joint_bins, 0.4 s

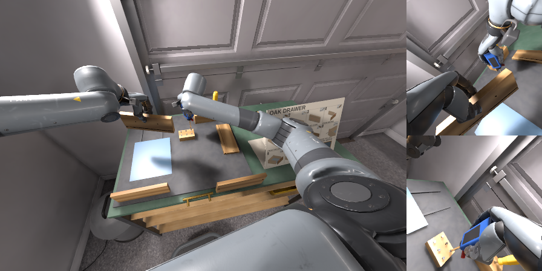R joints 50 45 -48 102 35 -75 44, 663 -128 203, 7 -10 -99, 98 21 5, 37, tips 17 21 123, 26 71 125, 6 76 125, -14 68 122. L joints 101 65 -99 115 73 -43 52, 600 56 269, 1 0 -100, -86 51 0, 11, tips 17 -34 123, 25 -62 124, 6 -61 124, -14 -60 121. Torso joints 723. Base. Camera 124 -26 635, 62 -22 -75, -33 -94 0

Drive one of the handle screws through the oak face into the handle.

128 128 128 128 128 128 128 58 128 128 128 128 128 128 128 128 128 128 128 128 128 128 128 128 128 128 128 0 128 128 128 128 128 128 128 128 128 128 128 128 128 128 128 128
